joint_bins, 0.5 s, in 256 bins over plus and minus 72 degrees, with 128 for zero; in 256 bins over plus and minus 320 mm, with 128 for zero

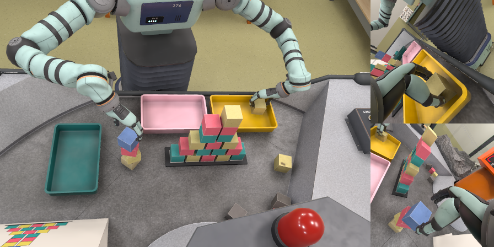R joints 68 71 -34 108 108 -82 27, 566 -208 233, 0 0 -100, 70 72 0, 68, tips 12 -1 104, 18 79 105, 3 80 106. L joints 23 65 -6 95 137 -111 -53, 428 367 46, 0 0 -100, 24 97 0, 46, tips 13 -10 105, 18 -68 105, 3 -69 105. Torso joints 124. Base. Camera 1037 -256 1031, -49 24 -84, 25 96 13

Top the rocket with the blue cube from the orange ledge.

128 128 128 128 128 128 128 214 128 128 128 128 128 128 128 128 128 127 134 130 136 131 132 136 90 128 123 127 128 131 127 128 130 128 128 128 128 128
